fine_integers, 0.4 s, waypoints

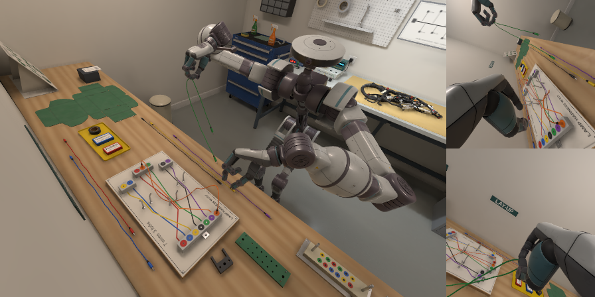R 652 -317 393, 42 0 -91, 91 0 42, 0, tips 24 50 134, 28 64 135, 9 55 78. L 825 109 226, 60 -10 -79, -1 99 -13, 10, tips 22 -36 153, 23 -80 155, 9 -54 93. Base. Camera 1207 352 777, -59 -45 -67, -68 72 11
65206,-31670,39324,19814,19791,4370,0,2352,4989,13371,2786,6449,13534,867,5549,7829,82492,10934,22609,-625,24941,-1582,1034,2157,-3620,15296,2332,-7952,15459,880,-5435,9273,0,0,0

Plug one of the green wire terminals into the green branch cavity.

65360,-38716,40550,19812,19760,4375,53,2801,7134,11963,3263,4474,12122,866,5550,7819,82516,11009,22583,-632,24947,-1575,1035,2094,-3599,15273,2325,-7929,15455,875,-5474,9248,-7,13,3
